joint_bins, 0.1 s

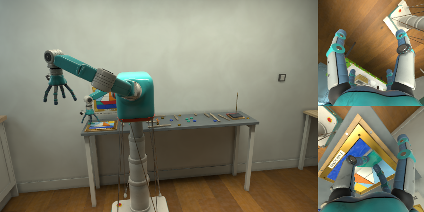R joints 34 70 -55 94 73 -71 120, 410 -448 68, 0 -1 -100, 0 -100 1, 18, tips 0 -14 122, 76 0 122, 0 17 122, -75 0 122. L joints 91 92 -62 99 -68 110 -57, 389 429 485, 0 0 -100, 0 -100 0, 126, tips 0 73 123, 73 0 123, 0 -73 123, -73 0 123. Torso joints 552. Base. Camera 38 1600 738, -13 -96 -26, -99 14 -2

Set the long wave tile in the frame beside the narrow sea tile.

125 128 127 128 126 131 128 7 128 128 128 128 128 128 128 128 128 128 128 128 128 128 128 128 128 128 128 255 128 128 128 128 128 128 128 128 128 128 128 128 128 128 128 128
